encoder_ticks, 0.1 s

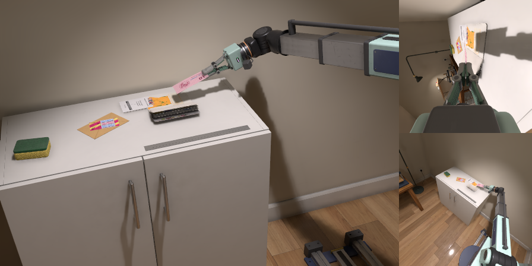R joints 70 80 142 148 71 -68 -3, 508 -695 91, 93 0 -37, -37 0 -93, 0. Torso joints 617. Base. Camera 944 721 770, -23 -82 -53, -95 30 -5
2850,2956,142,148,2853,1270,2017,0,617,0,0,2048

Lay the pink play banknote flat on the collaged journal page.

2827,2941,155,160,2887,1301,2002,0,617,0,0,2048
